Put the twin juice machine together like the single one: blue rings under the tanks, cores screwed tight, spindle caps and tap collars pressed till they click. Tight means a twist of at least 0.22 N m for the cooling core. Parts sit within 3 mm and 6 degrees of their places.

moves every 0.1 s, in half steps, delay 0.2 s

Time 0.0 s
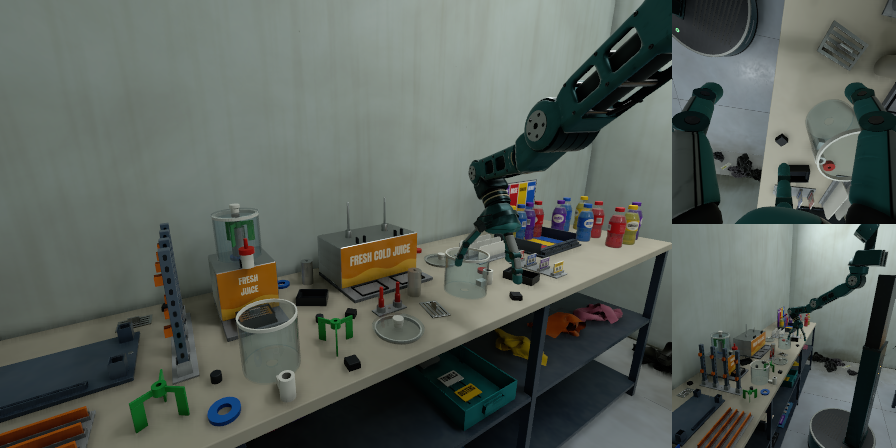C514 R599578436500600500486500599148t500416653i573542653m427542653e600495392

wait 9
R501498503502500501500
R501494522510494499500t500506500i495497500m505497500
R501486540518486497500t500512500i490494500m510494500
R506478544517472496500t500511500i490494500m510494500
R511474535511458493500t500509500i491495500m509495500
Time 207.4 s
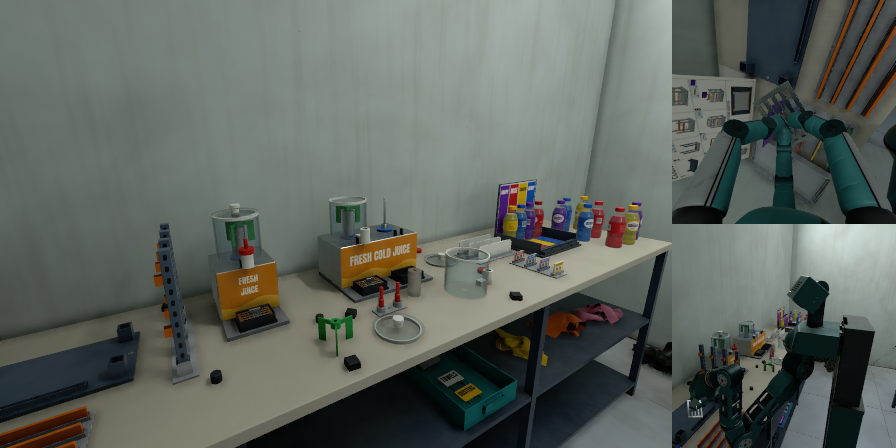C514 R339561336475588540512544411001t500492651i510506652m495503651e362584296

B494500470
R501500502 B492500464
B491500458
B489500453
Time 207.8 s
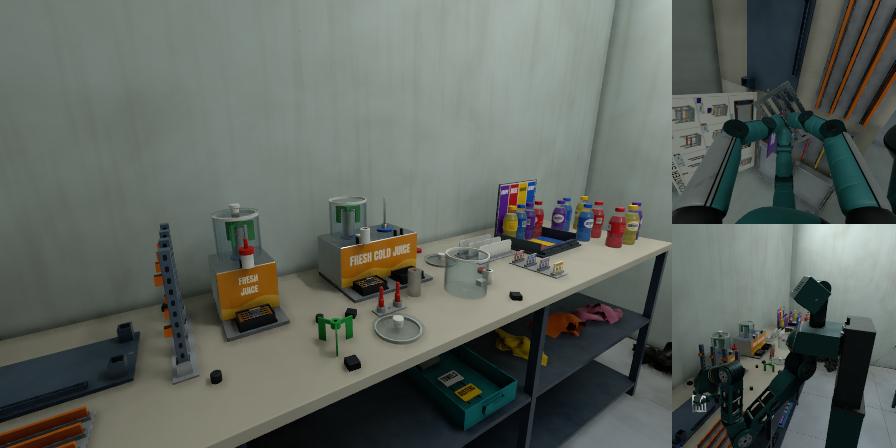C514 R346561341478588542505544411001t500492651i510506652m495503651e365584299

B488501447
B487501442
B486501438
R502500501 B485501434
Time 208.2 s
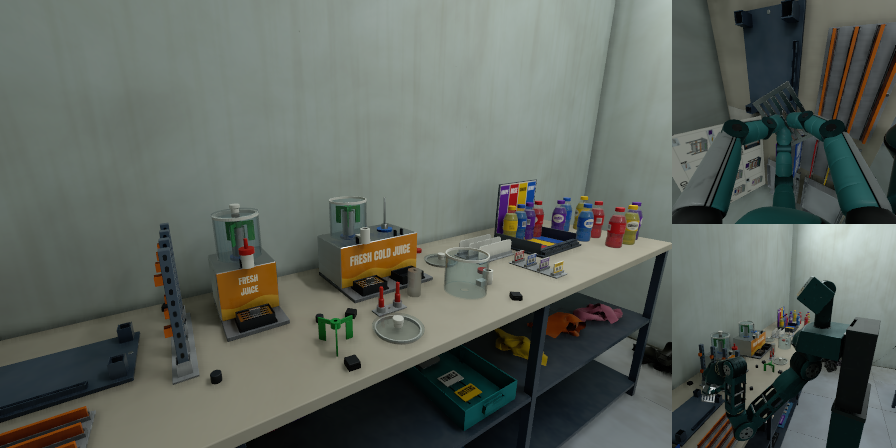C514 R360561350484588545492544411001t500492651i510506652m495503651e372584305

B485501429
B484501426
B483501424
B482501421
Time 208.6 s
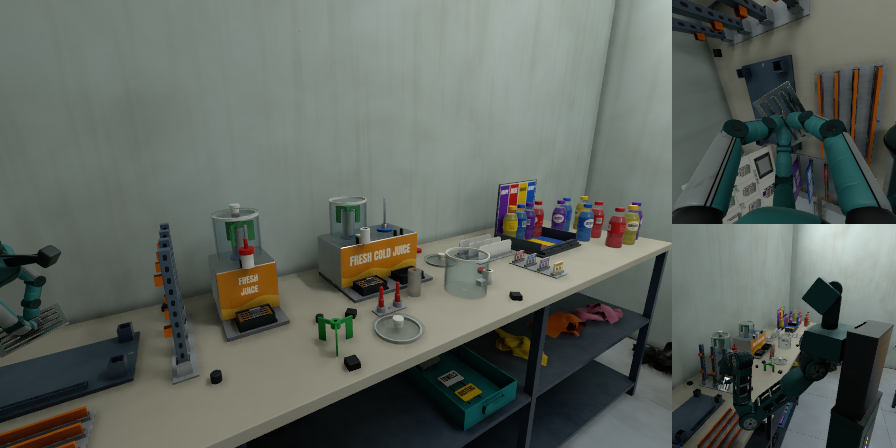C514 R382561358494588547473544414001t500492651i510506652m495503651e383584311

B482502419
R500498500500502500500 B482502418
B482502418
R500500500 B481502418
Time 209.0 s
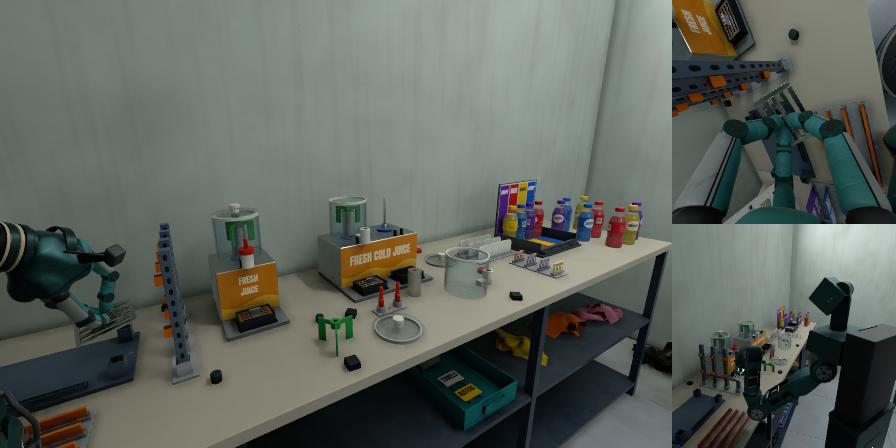C514 R408561361506588547453544424001t500492651i510506652m495503651e398584315

B481502418
B482502419
B482502420
B483502421
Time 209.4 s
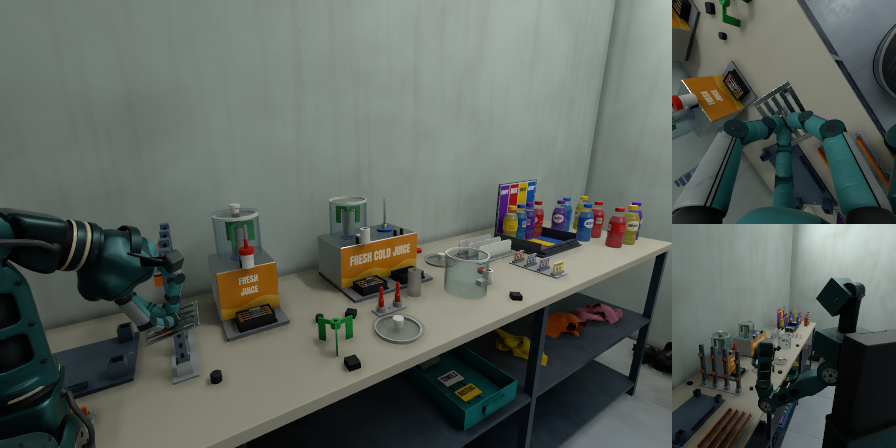C514 R436561357518588544435544438001t500492651i510506652m495503651e414584316

B484502425
B484502427
B484502431
B485501435
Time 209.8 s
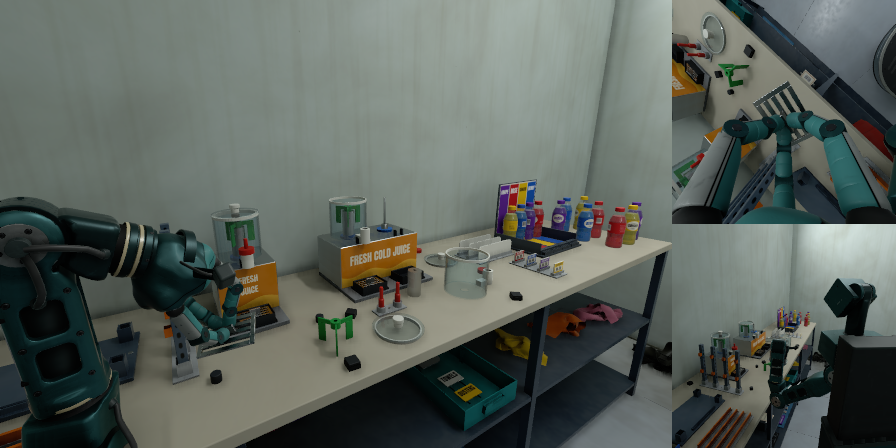C514 R460561347528588538422544456001t500492651i510506652m495503651e430584312

B487501439
R498500501 B488501442
B489501447
B489501453
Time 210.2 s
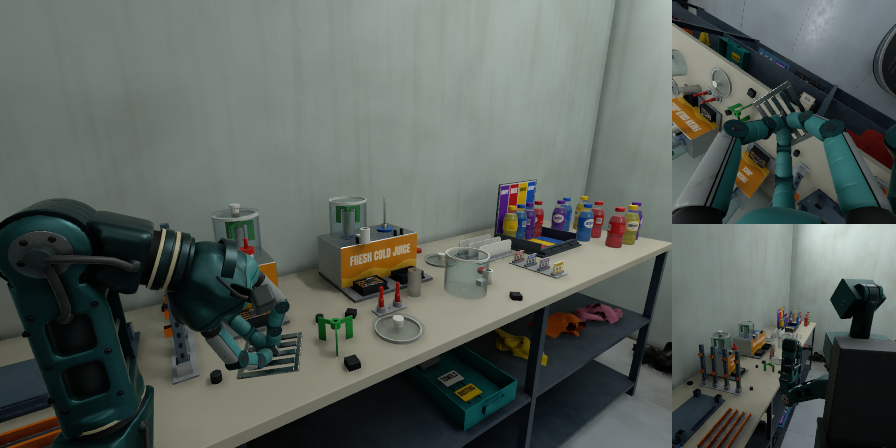C514 R478561335535588532415544472001t500492651i510506652m495503651e441584306

B491501458
B493501465
B494501471
R501500502 B495501477
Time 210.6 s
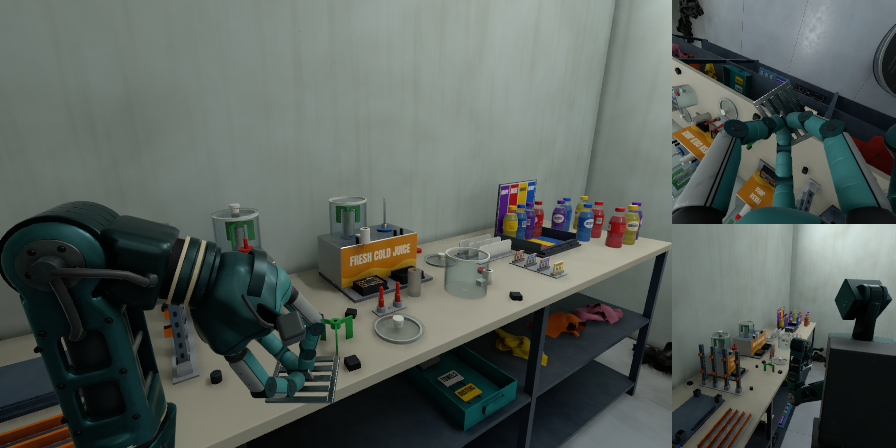C514 R488561324539588527412544484001t500492651i510506652m495503651e449584301

B497501483
R498498501500498500500 B498501490
R498500501 B500501496
B505501499
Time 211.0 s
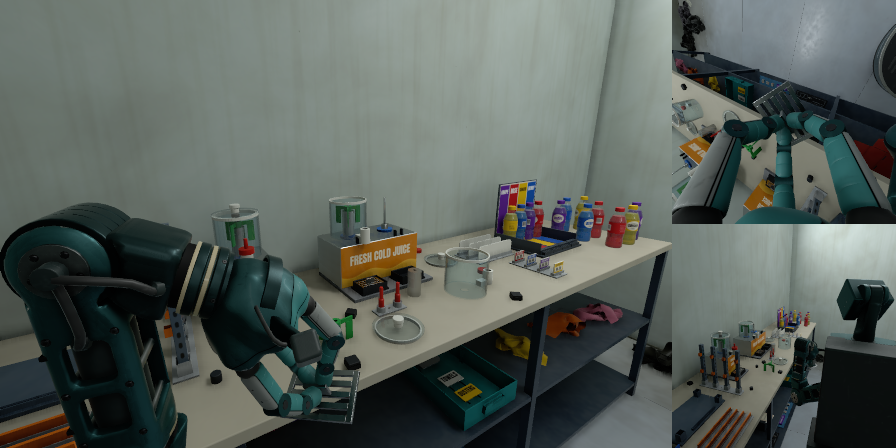C514 R493561319541588525411544490001t500492651i510506652m495503651e452584298

B513501499
B521501497
B528501494
B536500492
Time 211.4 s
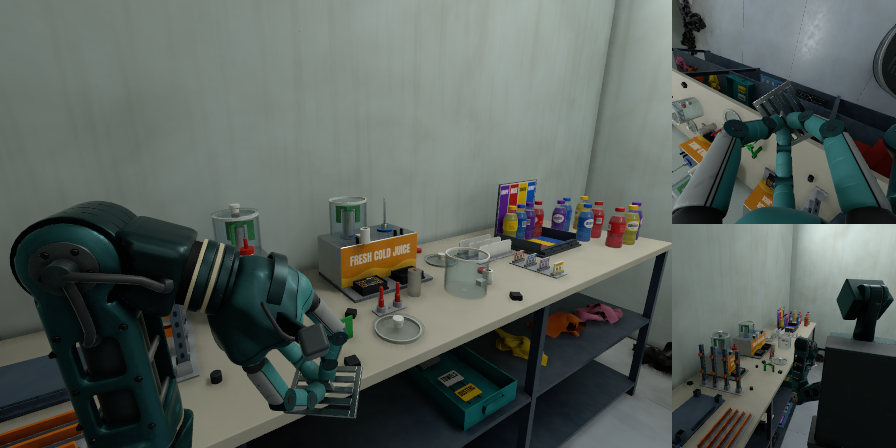C514 R494560322541588525411544488001t500492651i510506652m495503651e454584299

B542500491
B548500493
B554499493
B559499493
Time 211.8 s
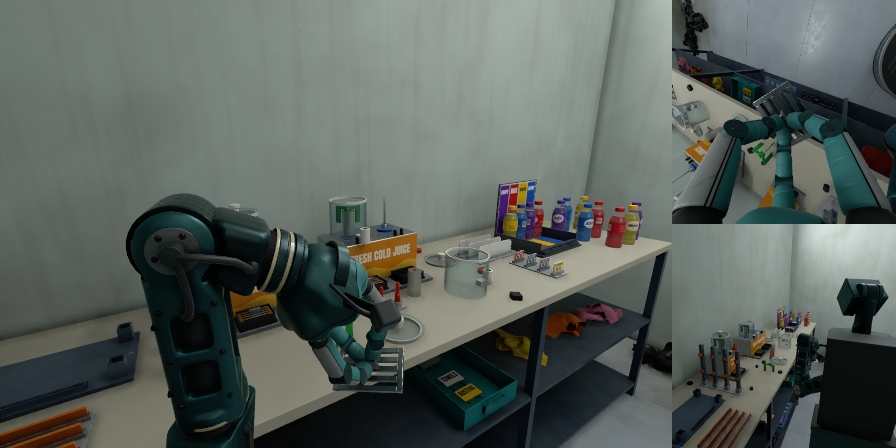C514 R509561330540588525411544488001t500492651i510506652m495503651e467584306

B563499495
B566499496
B568499496
B569498497
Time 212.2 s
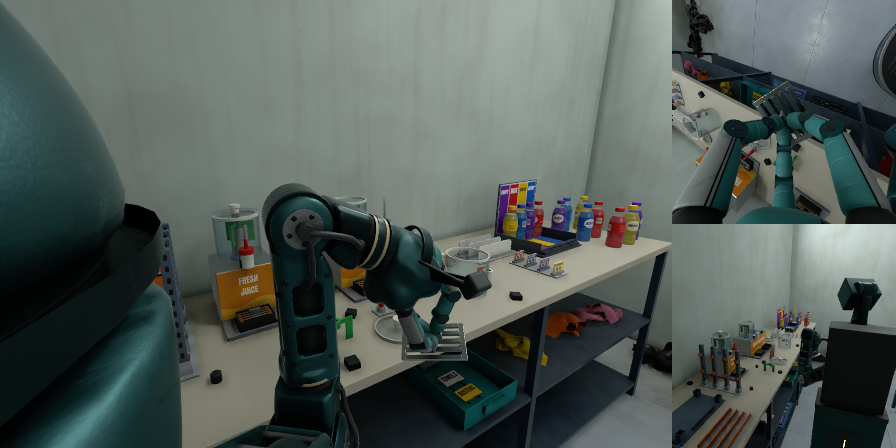C514 R533561343540588525411544488001t500492651i510506652m495503651e489584319

B570498498
B570499501
B569499503
B567499501
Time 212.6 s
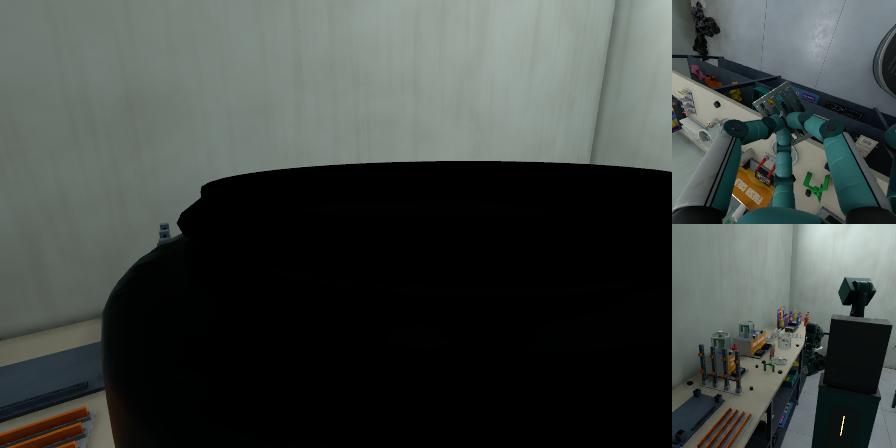C514 R560561357541588525411544489001t500492651i510506652m495503651e517584333

B564499501
B560499502
B555499502
B550499502
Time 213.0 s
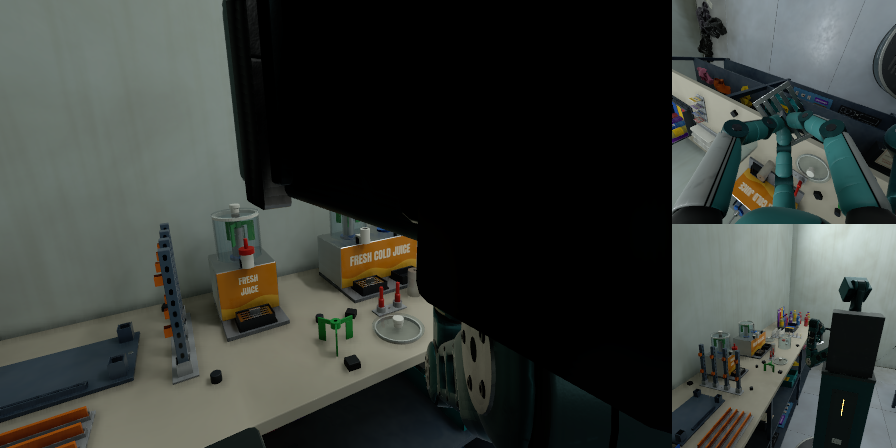C514 R586561371540588525411544489001t500492651i510506652m495503651e543583348

B545499503
B538499503
B531499503
B523499503
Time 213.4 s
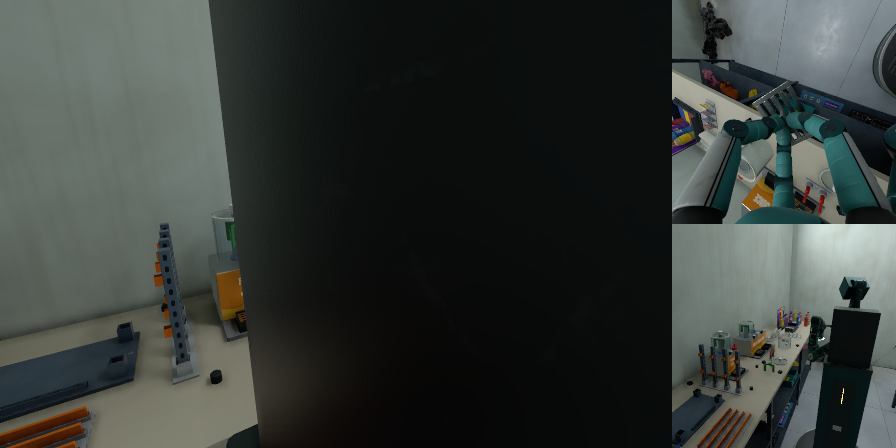C514 R605561381540588525411544489001t500492651i510506652m495503651e563583358

B515499502
B508499501
B505499504
B511500514
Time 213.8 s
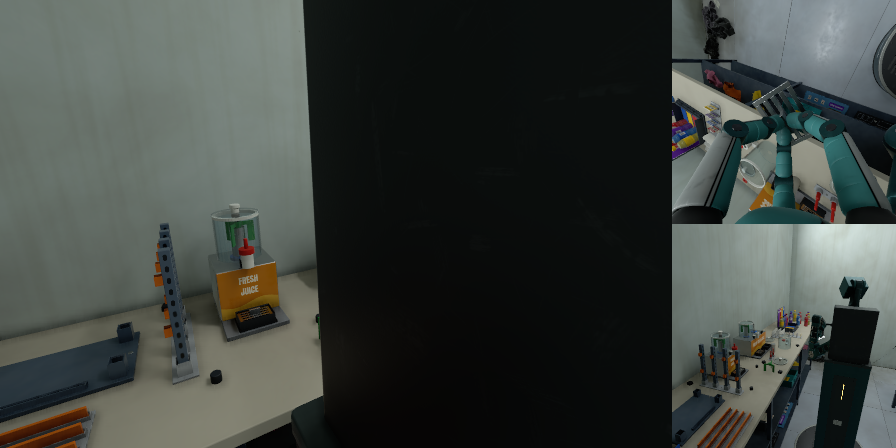C514 R612561386540588525411544488001t500492651i510506652m495503651e572583364

B522500529
R504502505 B533501545
B542502558
B548503568
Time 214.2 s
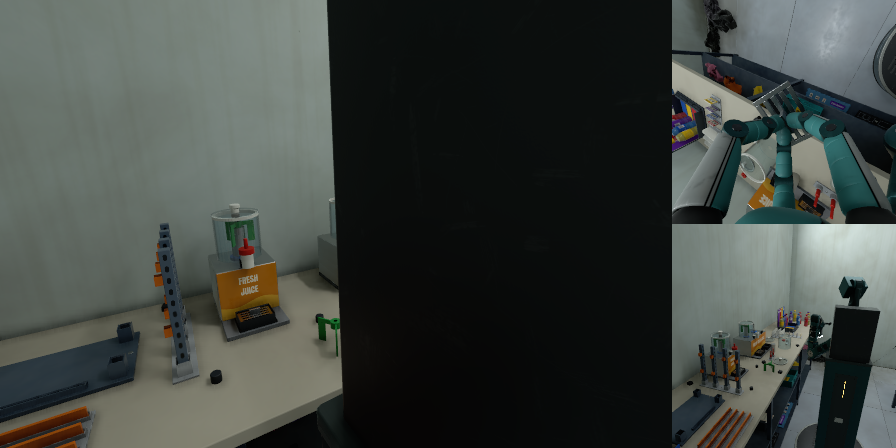C514 R612560392539588528412545484001t500492651i510506652m495503651e573584367

B552503573
R498500501 B553504575
R498500501 B553504574
B549504569
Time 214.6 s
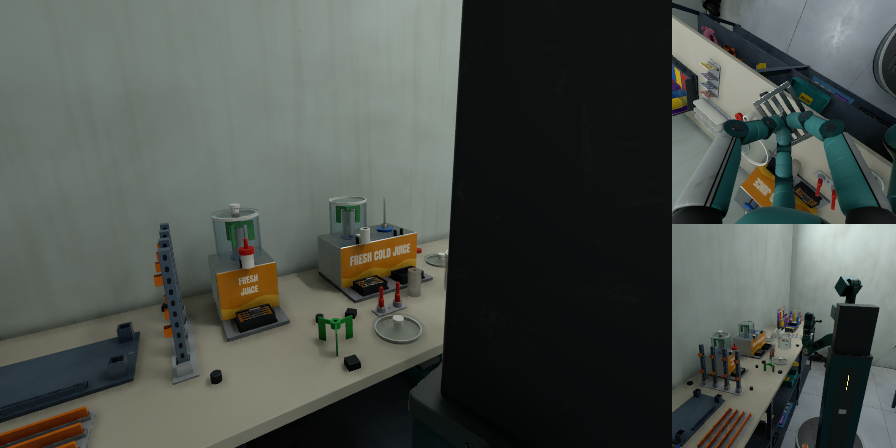C514 R608561417533588534417544467001t500492651i510506652m495503651e575583383

B544503560
B536502549
B527502536
R499498496 B516501522
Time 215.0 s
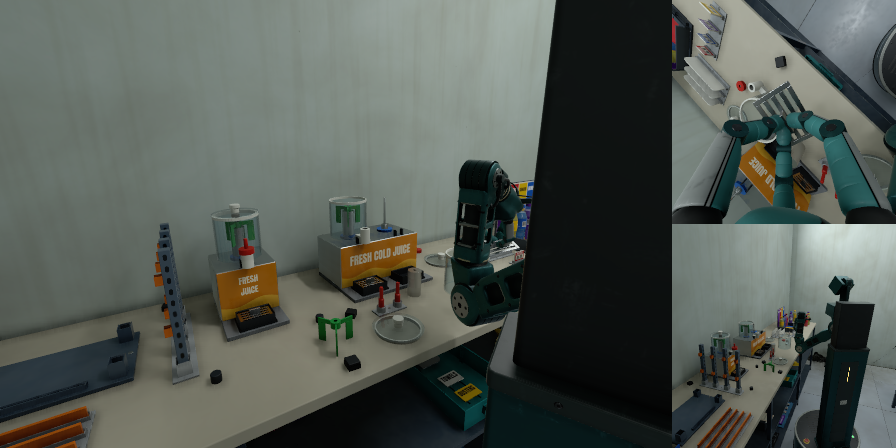C514 R599561439525588540425544451001t500492651i510506652m495503651e573583399

R499498496
R501498496 B501501500
B500501500
B502501502
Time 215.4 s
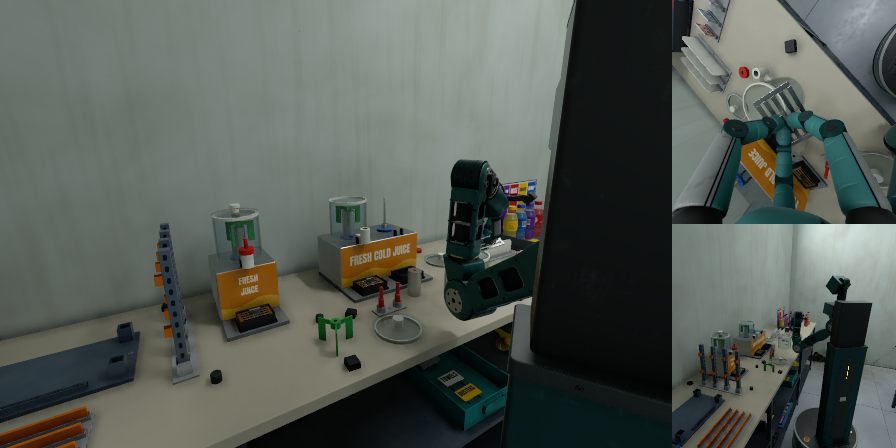C514 R596561445523588541428544446001t500492651i510506652m495503651e572583406

B504501504
B505501506
B505501507
B506501508
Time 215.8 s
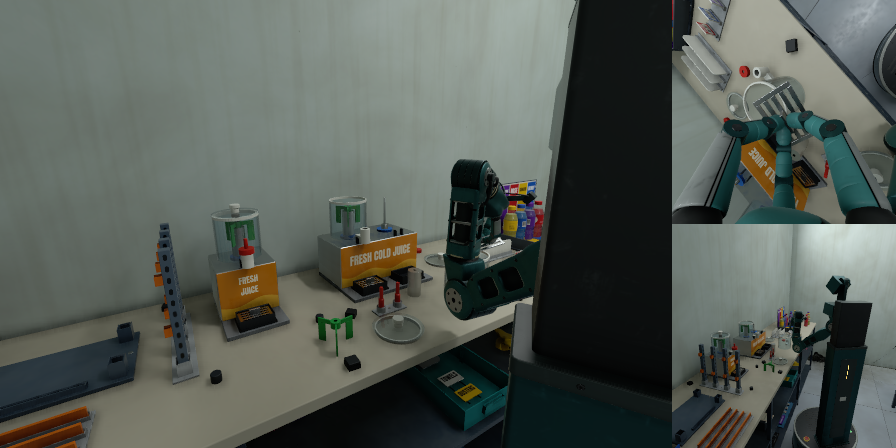C514 R596561446523588542428544446001t500492651i510506652m495503651e572584406

B507501508
B507501509
B508501510
B509501511
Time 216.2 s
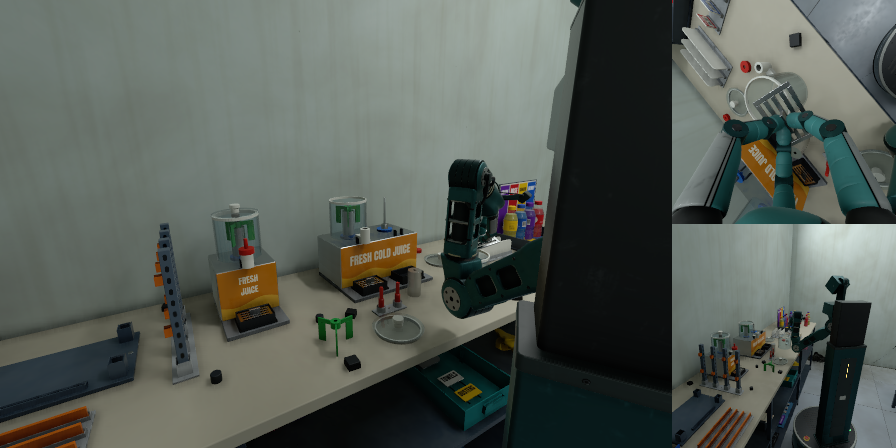C514 R594561448522588542430544444001t500492651i510506652m495503651e571584408

B509501511
B509501511
B510501513
B510501513
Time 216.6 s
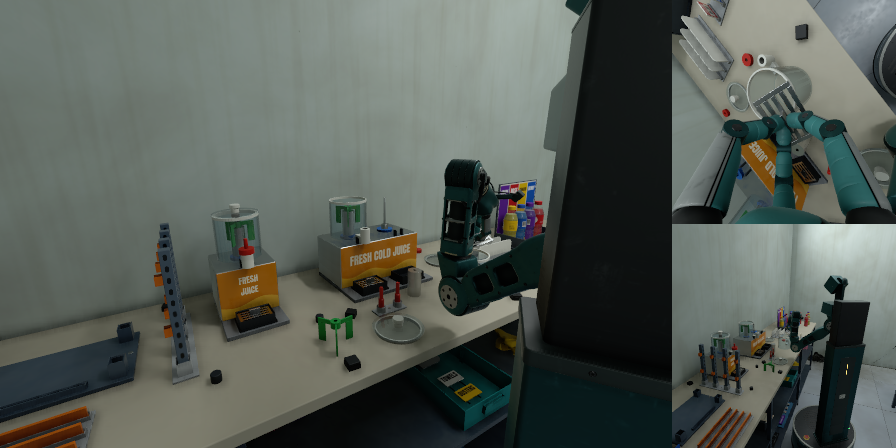C514 R592561452520588543432544442001t500492651i510506652m495503651e570584411

B510501513
B511501513
B511501513
B511501513
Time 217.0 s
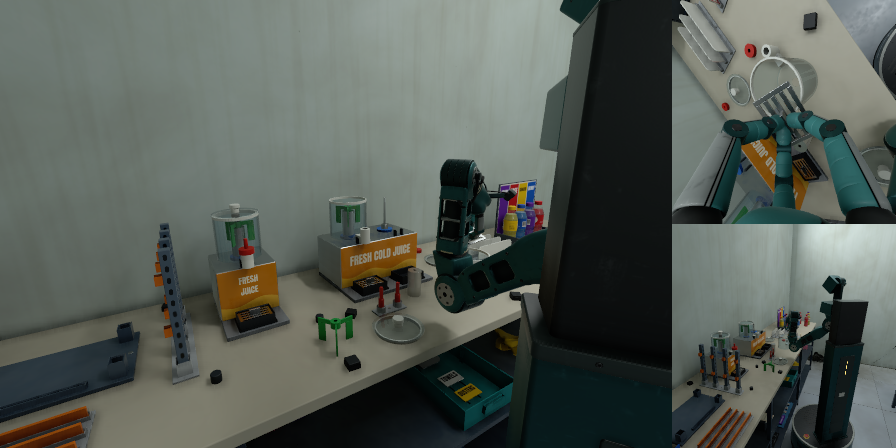C514 R589561456518588544435544439001t500492651i510506652m495503651e569584414

B510501513
B510501513
B510501512
B510501512
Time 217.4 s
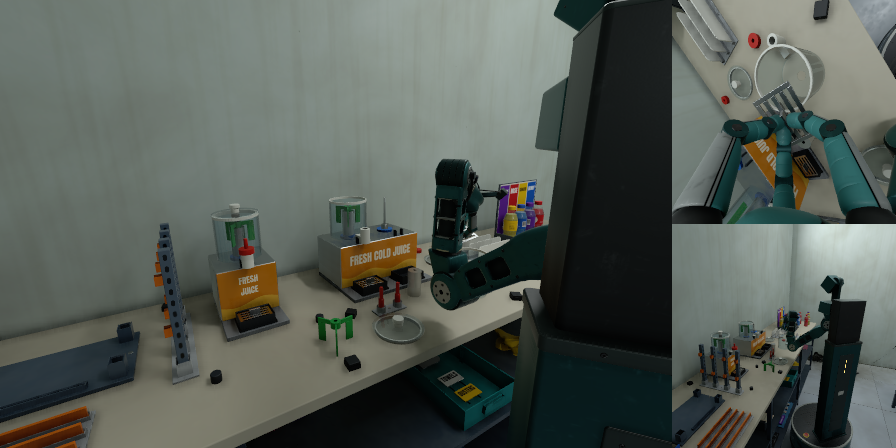C514 R586561460516588545437544436001t500492651i510506652m495503651e568584417

B509501512
B508501512
B508501511
B508501510
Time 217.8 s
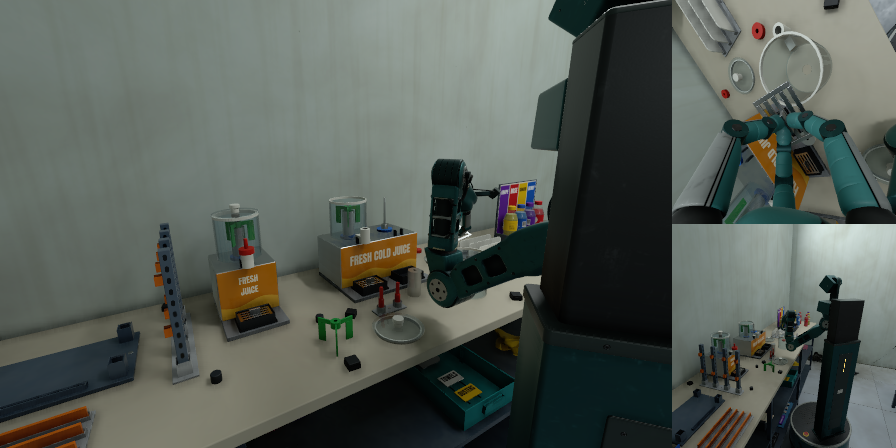C514 R583561464515588545440544434001t500492651i510506652m495503651e567584421

B507501509
B506501508
B505501507
B504501506
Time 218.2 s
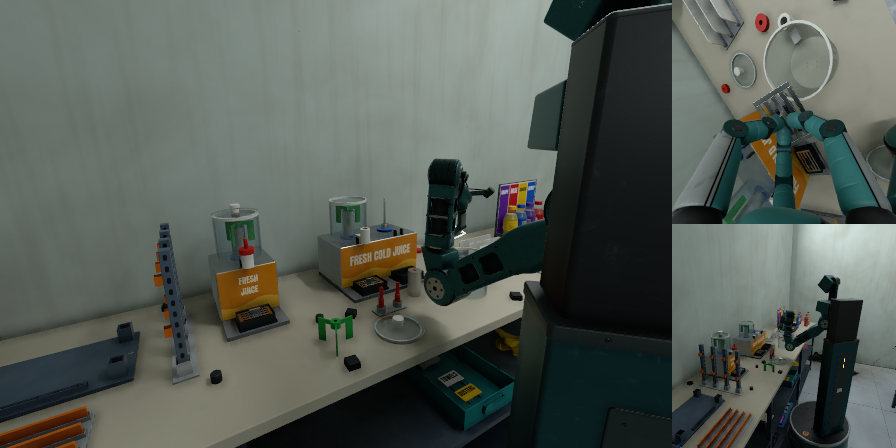C514 R580561467513588546442544432001t500492651i510506652m495503651e565584423

B503501506
B503501505
B502501504
hold
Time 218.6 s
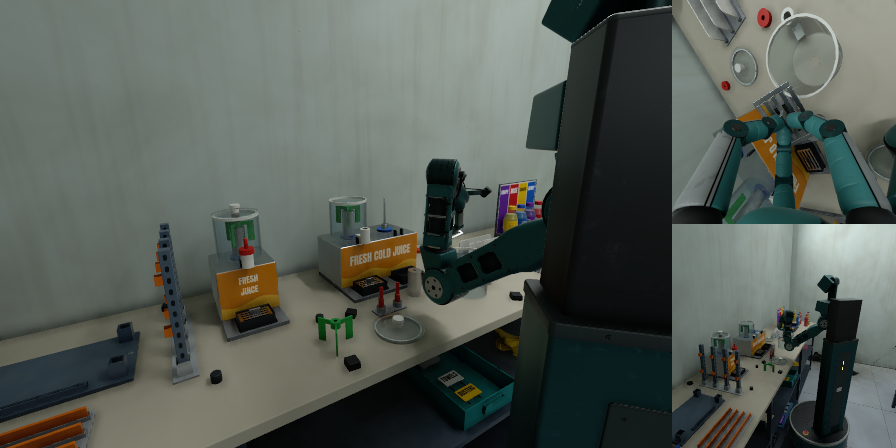C514 R579561468512588546443544431001t500492651i510506652m495503651e565584424

hold
B500500500
hold
hold
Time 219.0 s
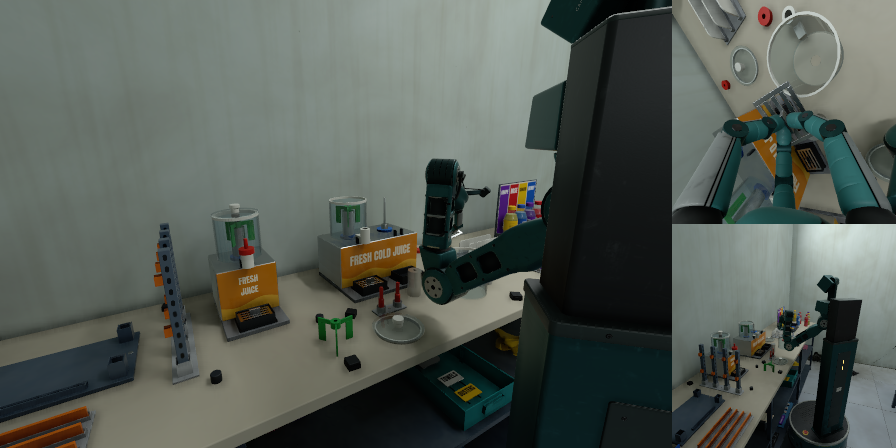C514 R579561468512588546443544431001t500492651i510506652m495503651e565584425

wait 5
Rt500508495
Rm513493491
hold
Rt500507495
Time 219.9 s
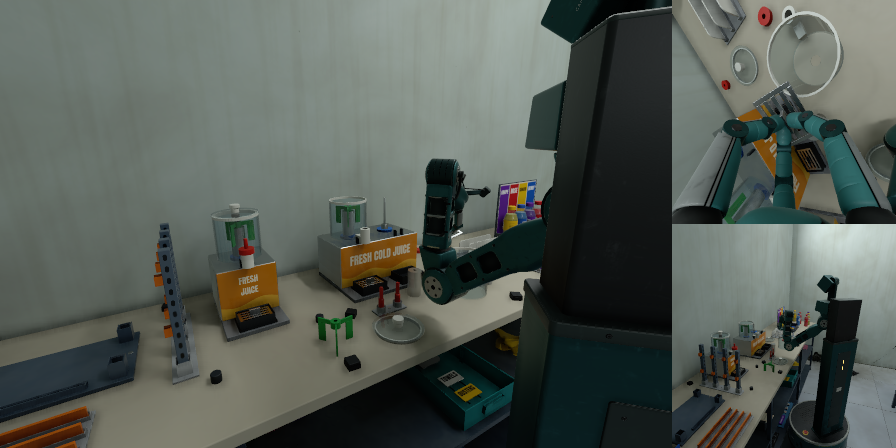C514 R579561468512588546443544431001t500492650i510506652m495503651e565584425

hold
Rm512493491
hold
Rt500507496
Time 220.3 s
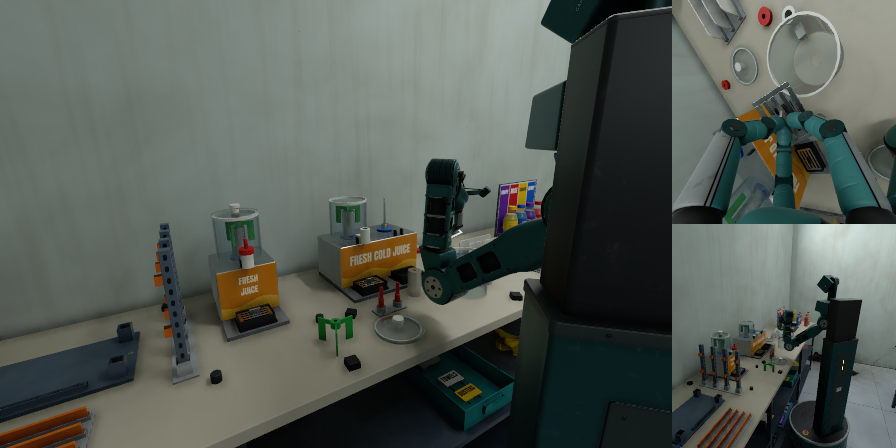C514 R579561468512588546443544431001t500492650i510506652m495503651e565584425

R491502513498500502500
R477504532495502506500
R465522549487500509500t500508496
R456552558479498508500m513493492
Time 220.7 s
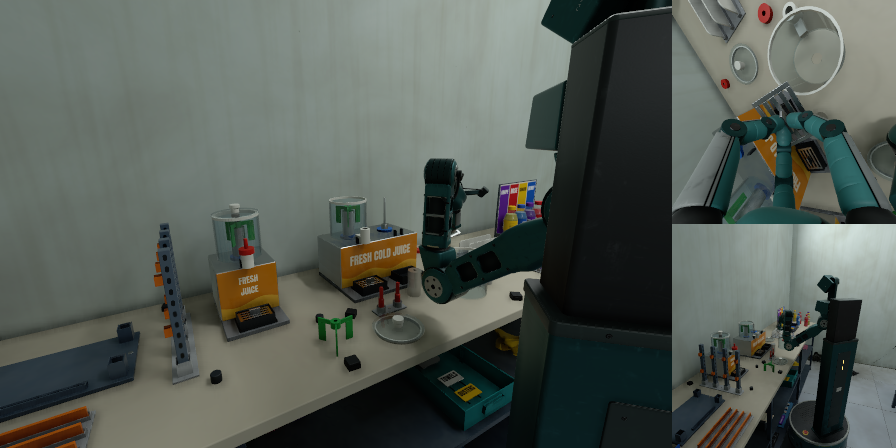C514 R577561470512589545442543430001t500492650i510506652m494503651e565583425

R451572561473496507500
R451576561471494509500
R452578555471492511500t500509496m514492491
R454584552471492511500
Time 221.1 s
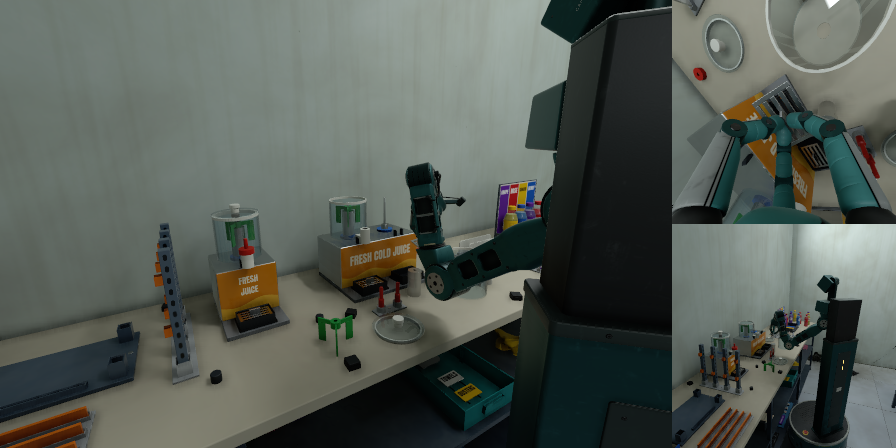C514 R567573482506596529441527424001t500492650i510506652m494503651e567582427

R464580538477494510500
R475570524485496506500
R487548509492496503500
R494522501498498502500
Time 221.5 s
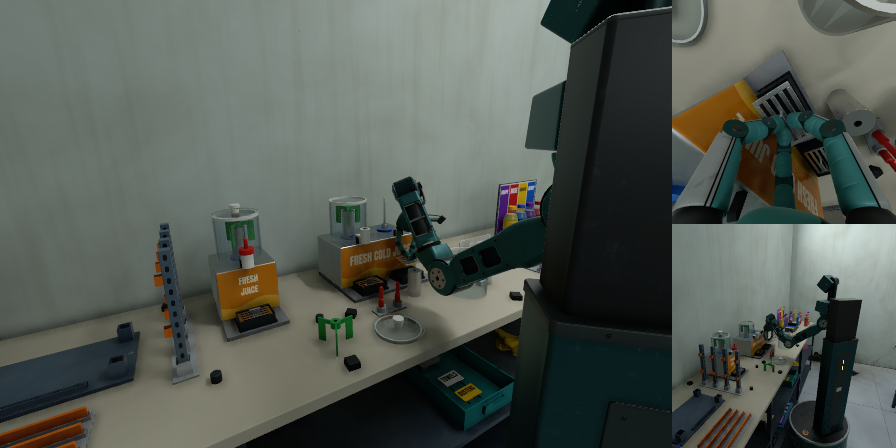C514 R558591492499600509444507417001t500492650i510506652m494503651e570581430

hold
hold
hold
R500504502498500502500
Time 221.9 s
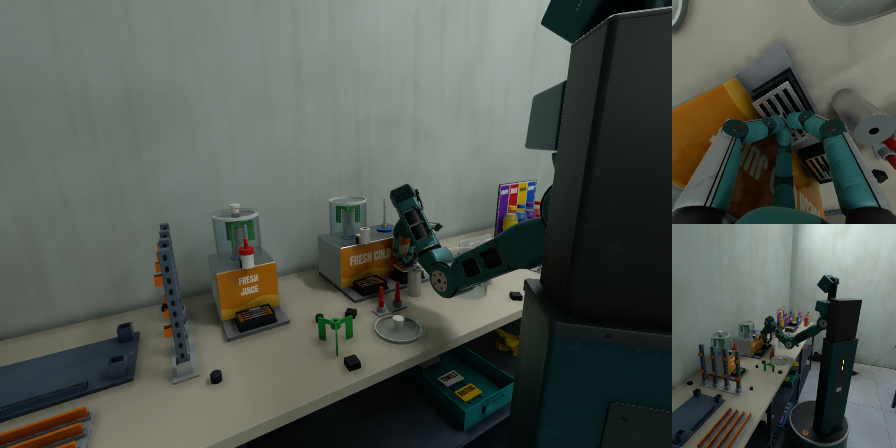C514 R557595492498600507445505417001t500492650i510506652m494503651e571582429

R502512504496500504500
R502516504
R500518502
R500514500
R500508500
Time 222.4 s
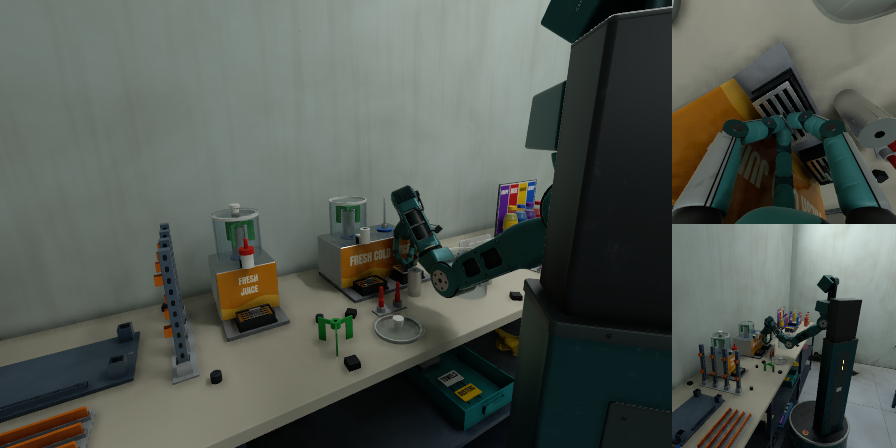C514 R557597493496600505445502417001t500492650i510506652m494503651e572583430

hold
hold
hold
Rt500507496i485491491m512493492
